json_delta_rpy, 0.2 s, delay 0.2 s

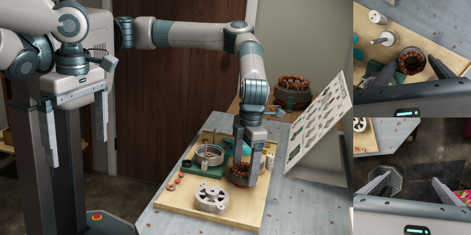R 457 -376 263, 0 0 -100, 0 -100 0, 128. L 663 80 49, 0 0 -100, 73 -68 0, 98. Base. Camera 994 -867 635, -48 79 -39, 84 53 4

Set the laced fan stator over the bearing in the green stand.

{"left": {"position": {"x": -0.7, "y": -0.4, "z": -0.5}, "rotation": {"roll": 0.0, "pitch": -0.1, "yaw": 0.0}, "grip": 0.38}}
